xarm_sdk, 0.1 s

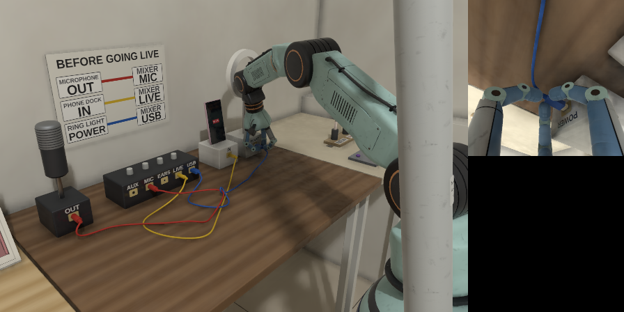R 575 -326 34, -5 -25 -97, 100 -3 -5, 13, tips 0 -14 132, 13 6 133, -14 6 133. Base. Camera -166 620 493, 63 -68 -38, -73 -68 0
arm.set_servo_cartesian([574.6, -325.8, 34.1, -177.1, 14.4, 89.2])
arm.set_gripper_position(78)
arm.move_thumb(0.0, -14.2, 132.0)
arm.move_index(13.3, 5.9, 132.8)
arm.move_middle(-13.8, 5.6, 132.7)
base.move(0.0, 0.0, 0.0)

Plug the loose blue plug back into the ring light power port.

arm.set_servo_cartesian([580.2, -325.3, 38.0, -180.4, 14.1, 88.4])
arm.set_gripper_position(0)
arm.move_thumb(0.0, -6.6, 127.1)
arm.move_index(2.1, 0.6, 124.6)
arm.move_middle(-1.1, 2.8, 124.7)
base.move(0.2, 0.0, 0.0)
